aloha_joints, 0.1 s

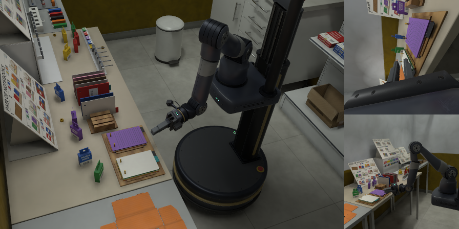R joints -34 59 108 23 -66 63, 557 242 75, 95 22 -21, -11 -40 -91, 14. Torso joints 507. Base. Camera 961 1247 1182, -31 -66 -68, -93 37 7
[-0.594, 1.025, 1.888, 0.396, -1.149, 1.104, 0.13, 0.507, 0.000, 0.000, 0.000]

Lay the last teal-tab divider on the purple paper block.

[-0.467, 1.006, 1.934, 0.288, -1.149, 0.965, 0.13, 0.507, 0.000, 0.000, 0.000]
